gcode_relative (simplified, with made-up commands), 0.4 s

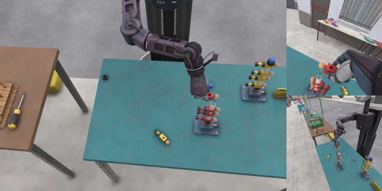R 598 176 345, 1 37 -93, 100 -4 0, 8, tips 15 24 104, 15 52 106, 6 38 53, -9 36 47, -18 35 43. Base. Camera 1130 43 1394, -45 -11 -89, -7 99 -8

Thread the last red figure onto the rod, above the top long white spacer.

G91 G1 X-3.8 Y17.9 Z-6.9 A-3.1 B-0.1 C-0.5 S0.0
